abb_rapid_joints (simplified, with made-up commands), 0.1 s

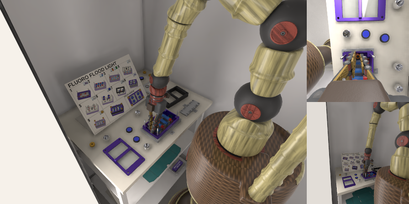R joints 17 2 56 105 32 19 -119, 410 -67 53, 6 16 -99, 95 -32 0, 14. Torso joints 336. Base. Camera 166 514 775, 29 -70 -66, -93 -38 0
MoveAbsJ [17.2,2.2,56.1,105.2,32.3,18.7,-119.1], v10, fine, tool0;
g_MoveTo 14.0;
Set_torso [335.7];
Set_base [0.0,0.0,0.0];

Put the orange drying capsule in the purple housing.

MoveAbsJ [17.2,2.4,56.0,105.1,32.2,18.7,-118.8], v10, fine, tool0;
g_MoveTo 24.1;
